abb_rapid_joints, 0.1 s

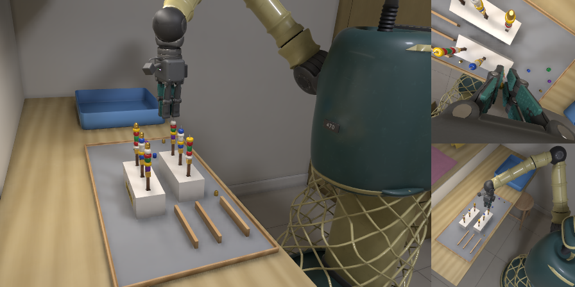R joints 148 32 31 114 -49 -61 42, 653 -193 206, 0 0 -100, 7 -100 0, 11. Torso joints 538. Camera 1023 678 499, -48 -79 -38, -87 50 6
MoveAbsJ [148.3,32.0,31.4,114.4,-48.9,-60.6,41.5], vmax, fine, tool0;
g_MoveTo 10.6;
Set_torso [538.3];

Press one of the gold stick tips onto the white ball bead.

MoveAbsJ [148.1,31.9,31.2,114.6,-49.1,-60.1,41.6], vmax, fine, tool0;
g_MoveTo 0.4;
